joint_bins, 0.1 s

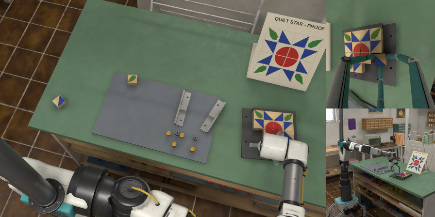R joints 68 104 -81 100 -97 52 25, 420 -629 39, 34 -16 -92, -84 39 -38, 40, tips 0 -27 200, 22 13 199, -22 13 199. Torso joints 326. Base. Camera -82 -333 1333, 39 10 -91, 25 -97 0

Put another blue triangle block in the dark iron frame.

128 127 128 127 127 127 131 49 128 124 129 135 132 130 121 132 130 128 128 128 128
